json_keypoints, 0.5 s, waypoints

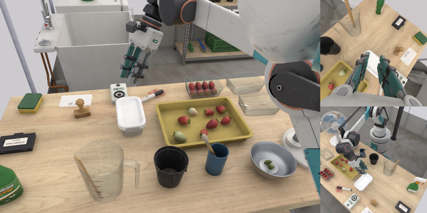R 724 332 227, -25 42 -87, 89 46 -3, 32. Camera 56 391 655, 75 -18 -64, -20 -98 4
{"arm": {"points": [753.8, 282.2, 332.2, 700.7, 320.4, 228.2, 747.2, 344.4, 226.5]}}

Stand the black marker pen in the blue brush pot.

{"arm": {"points": [837.3, 284.2, 281.4, 814.7, 271.1, 161.4, 859.7, 297.7, 161.4]}}
